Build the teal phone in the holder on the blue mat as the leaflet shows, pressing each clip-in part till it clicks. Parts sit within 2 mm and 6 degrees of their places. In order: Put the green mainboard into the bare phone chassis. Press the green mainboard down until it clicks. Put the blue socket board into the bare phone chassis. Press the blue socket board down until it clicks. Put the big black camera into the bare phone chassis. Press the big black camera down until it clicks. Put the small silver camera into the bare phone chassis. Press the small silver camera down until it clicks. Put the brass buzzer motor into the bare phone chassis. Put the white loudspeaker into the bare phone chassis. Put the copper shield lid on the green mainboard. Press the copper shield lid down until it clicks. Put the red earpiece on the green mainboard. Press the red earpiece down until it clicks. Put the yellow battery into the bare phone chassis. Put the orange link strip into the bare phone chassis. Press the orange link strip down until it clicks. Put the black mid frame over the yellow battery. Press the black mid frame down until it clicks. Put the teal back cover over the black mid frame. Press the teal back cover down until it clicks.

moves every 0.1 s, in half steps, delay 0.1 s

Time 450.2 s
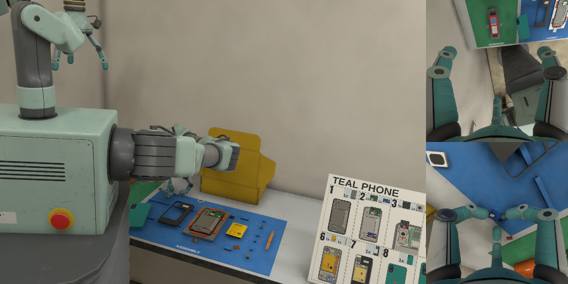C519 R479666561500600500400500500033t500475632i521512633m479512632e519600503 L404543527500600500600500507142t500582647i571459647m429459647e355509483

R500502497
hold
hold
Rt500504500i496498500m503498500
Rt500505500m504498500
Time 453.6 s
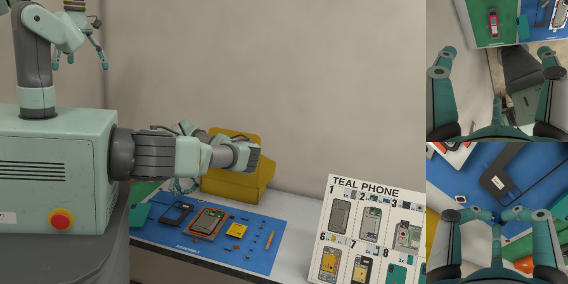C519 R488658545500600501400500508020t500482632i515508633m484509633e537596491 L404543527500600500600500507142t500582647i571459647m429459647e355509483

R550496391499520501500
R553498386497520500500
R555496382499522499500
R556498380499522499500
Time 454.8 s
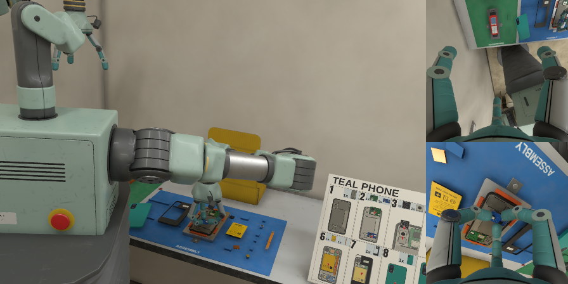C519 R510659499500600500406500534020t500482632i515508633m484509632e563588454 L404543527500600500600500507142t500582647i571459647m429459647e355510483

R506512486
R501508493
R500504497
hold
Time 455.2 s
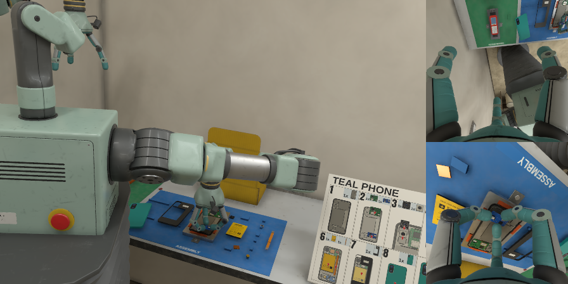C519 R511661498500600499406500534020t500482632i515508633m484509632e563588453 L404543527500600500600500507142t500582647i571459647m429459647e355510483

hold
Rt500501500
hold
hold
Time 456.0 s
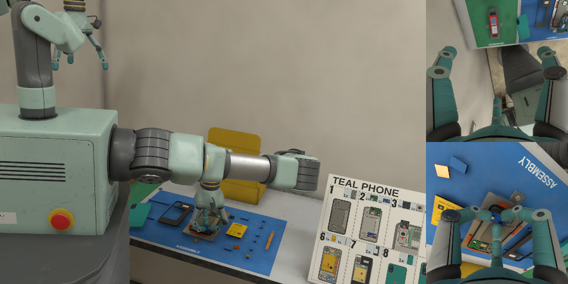C519 R511661497500600500406500534020t500482633i515507632m484509632e563588452 L404543527500600500600500507142t500582647i571459647m429459647e355510483

R499506499i495499497
R499504499
hold
Rt500502499i495499498m504498498
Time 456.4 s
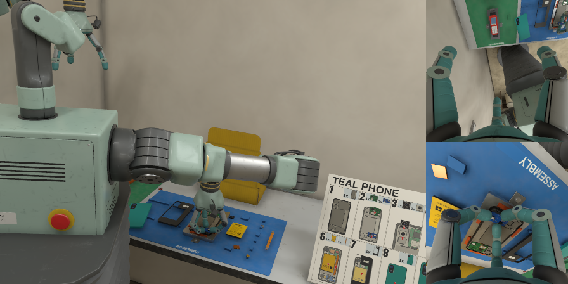C519 R511663497500600500406500533019t500482632i515507632m484509632e563589452 L404543527500600500600500507142t500582647i571459647m429459647e355510483

Ri496499498m503498498
hold
hold
Rt500500499i498499499m502500499
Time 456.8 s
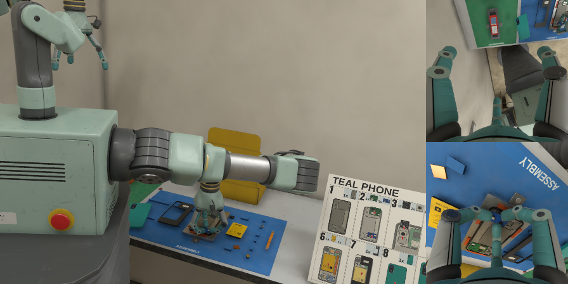C519 R511663497500600500406500533019t500482632i515507633m484508632e563589452 L404543527500600500600500507142t500582647i571459647m429459647e355510483

Rt500499500i500499500m500501500
Rt500498500i501501500m499501500
Rt500497500i503502500m497502500
Rt500496500i504503500m496502500
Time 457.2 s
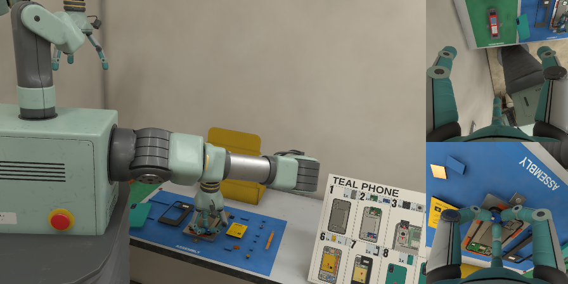C519 R511663497500600501406500533021t500481632i516507633m484509632e563589452 L404543527500600500600500507142t500582647i571459647m429459647e355510483

Rt500494500i506504500m494503500
Ri505504500
Ri503503500
hold
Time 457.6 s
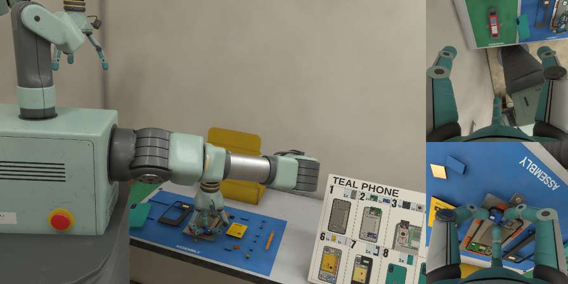C519 R511663497500600501406500533034t500475632i522512633m479512632e563589452 L404543527500600500600500507142t500582647i571459647m429459647e355510483

R499498499m500501501
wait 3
R497494497
R497492497
hold
R499490499
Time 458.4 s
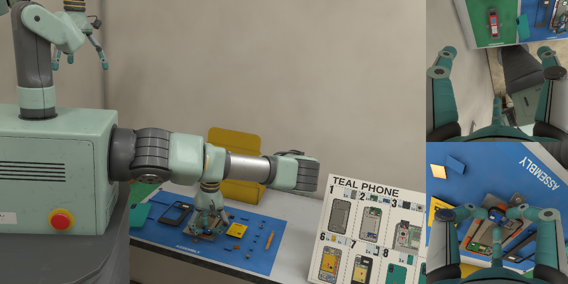C519 R511662497500600501406500533035t500474632i522513633m478513633e563589452 L404543527500600500600500507142t500582647i571459647m429459647e355510483

R499488499
R499488499
R499488499
hold
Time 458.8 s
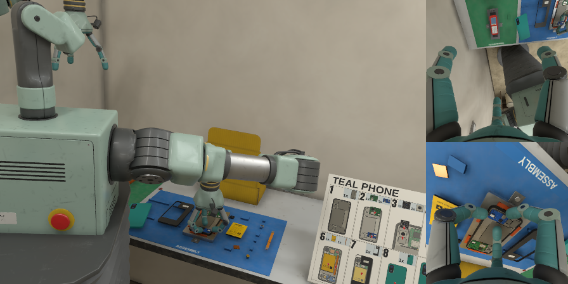C519 R511661497500600501406500533035t500474632i522513633m478513633e563588452 L404543527500600500600500507142t500582647i571459647m429459647e355510483

hold
hold
hold
Rt500505501i495498500m505497500
hold
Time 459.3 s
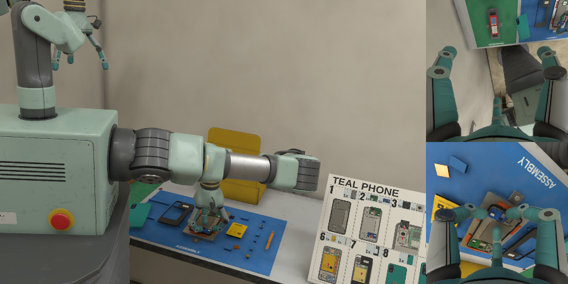C519 R511661497500600501406500533034t500475632i521512633m479513633e563588452 L404543527500600500600500507142t500582647i571459647m429459647e355510483

Rt500505500i495497500
Rt500504500i496497500m505497500
Ri496497500m505497500
Rt500503500i495497500m505497500
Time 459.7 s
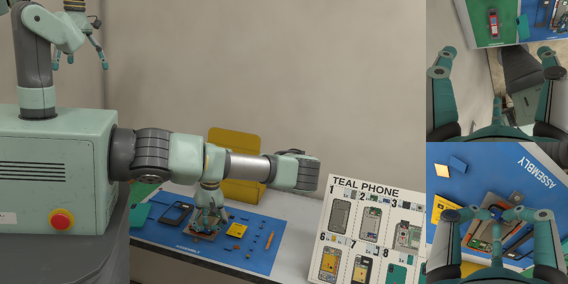C519 R511661497500600501406500533020t500481633i516509633m485509633e563588452 L404543527500600500600500507142t500582647i571459647m429459647e355510483

Rt500504500i495497500m505497500
Rt500504500i495497500m505497500
Rt500505500i495497500m505497500
Rt500505500i495497500m505497500
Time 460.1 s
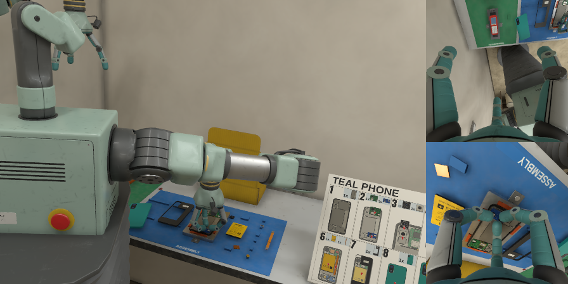C519 R511661497500600501406500533009t500486633i510506633m491506633e563588452 L404543527500600500600500507142t500582647i571459647m429459647e355510483

Rt500505499i495497499m505497499
Rt500505499i495497499m504497499
Rt500505499
Rt500505500
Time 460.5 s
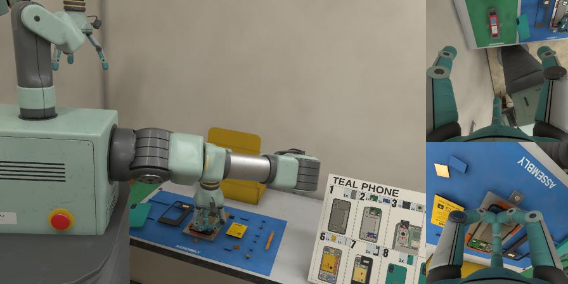C519 R511661497500600501406500533000t500491633i507503634m493503634e563588452 L404543527500600500600500507142t500582647i571459647m429459647e355510483

Rt500505500i497499499m503499499
Rt500502498i495498497m505497497
R496498499t500502497i494497496m506496496
Rm506496496
Rt500503498
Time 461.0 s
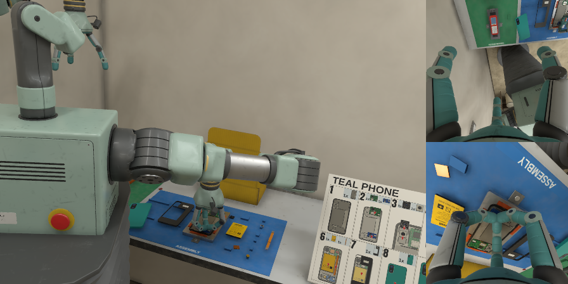C519 R511661497500600501406500533000t500492633i507503634m494503634e563588453 L404543527500600500600500507142t500582647i571459647m429459647e355510483

R497500500
hold
hold
R497498500
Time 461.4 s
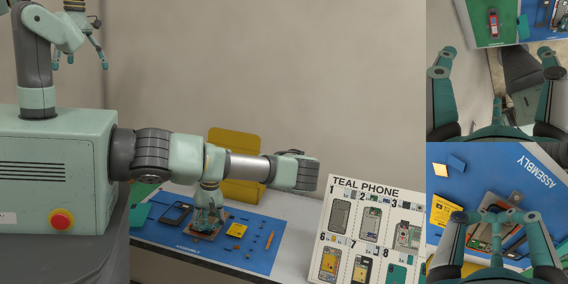C519 R510661498500600501406500533000t500492633i506503634m494503634e563589453 L404543527500600500600500507142t500582647i571459647m429459647e355510483

hold
R497500500
R499504499
R497508497m505497496
R497512497
R497516497
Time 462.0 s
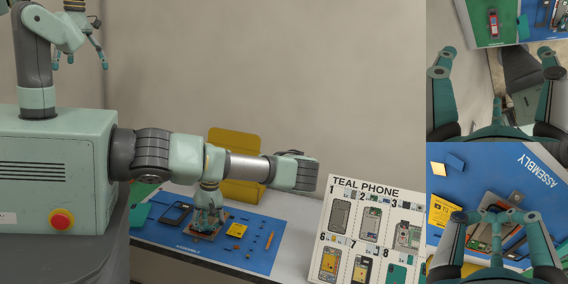C519 R510662498500600501406500533000t500492633i506503634m494503634e563589453 L404543527500600500600500507142t500582647i571459647m429459647e355510483

R497522497i495498497
R500526497i496498497
R500532497t500507496i490495493m510495493
R500534497t500517488i478488479m522488479
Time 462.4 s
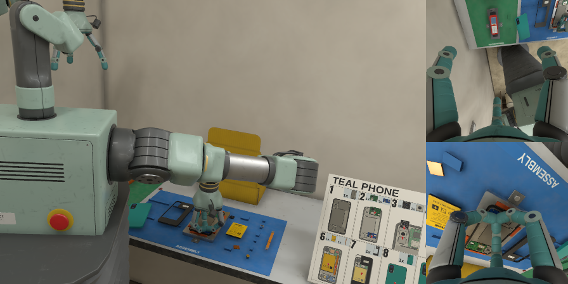C519 R510663498500600502406499533000t500493631i506502631m494502631e563590453 L404543527500600500600500507142t500582647i571459647m429459647e356510483

R500536497t500524479i470484464m530484464
R500536494496500499500t500525478i469483462m531483462
hold
R500530494
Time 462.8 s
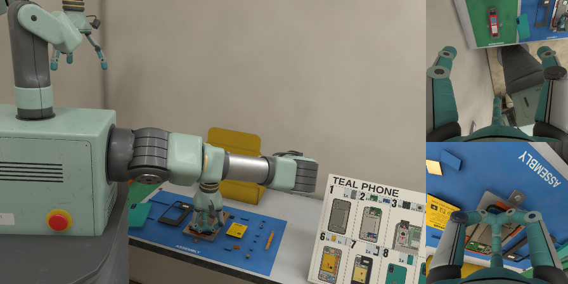C519 R510663498499600502406499533000t500493630i505502630m495502631e563590453 L404543527500600500600500507142t500582647i571459647m429459647e356510483

R500518494
R500504494
R500490494
R500472494m531483461
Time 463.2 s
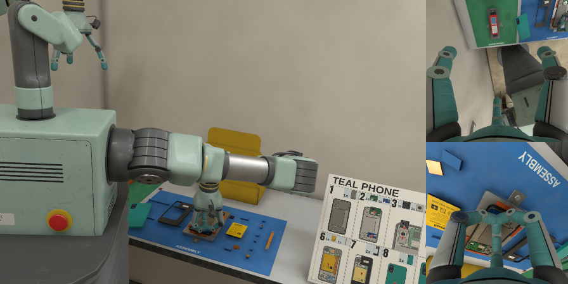C519 R510663498500600501406499533000t500494631i505502631m495502631e563590453 L404544527500600500600500507142t500582647i571459647m429459647e356510483

R500456494i469483460m531483460
R499448496t500524476m531483459
R496456496
hold
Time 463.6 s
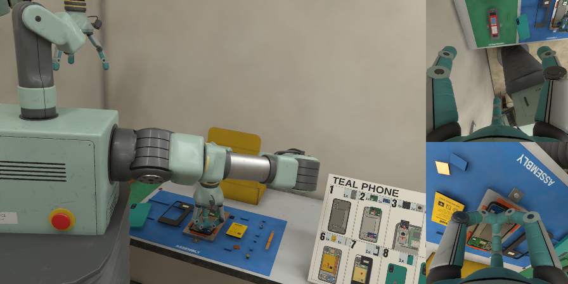C519 R510658498500600500406500533000t500494632i505502632m495502632e563588453 L405543527500600500600500507142t500582647i571459647m429459647e355509483

hold
hold
Rt500523476i470483460
Rt500520480i473485466m528485466
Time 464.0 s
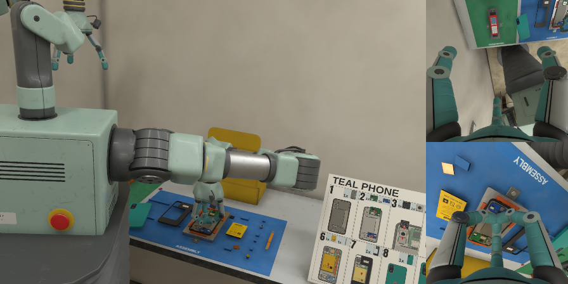C519 R510656498500600500406500533000t500494632i505502632m495502632e563587453 L404543527500600500600500507142t500582647i571459647m429459647e355510483

Rt500517483i475487471m525487471
R503490500t500511491i481491482m519491482
R507484504499500499500t500487508i505505505m495505505
R517478511497500500500t500461514i534522514m466522514
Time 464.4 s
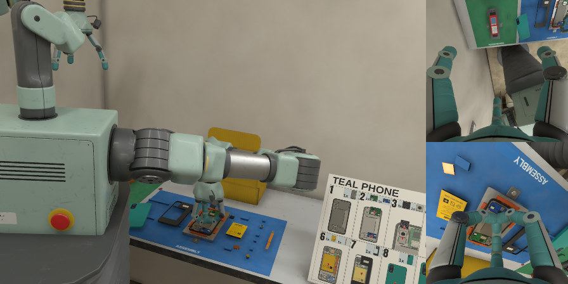C519 R511655498500600500406500533000t500492633i505503633m494503633e563587453 L404543527500600500600500507142t500582647i571459647m429459647e355510483

R524478516494500500500t500456514i542527514m458526514
R535482521493500499500t500466506i535521508m465521508
R545486529489500497500t500485501m483510501
R554490534486500497500i506502499m494503499
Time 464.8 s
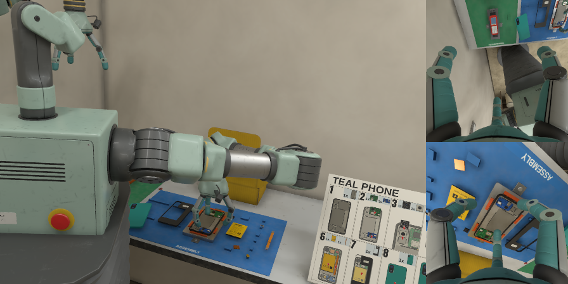C519 R516652501501600496406502533088t500448646i544527647m455527647e564586453 L404543527500600500600500507142t500582647i571459647m429459647e355510483

R559494540484500496500t500499500i502500500m499500500
R563496541483500497500i500499500
R563498541483500497500
R561500539486500497500
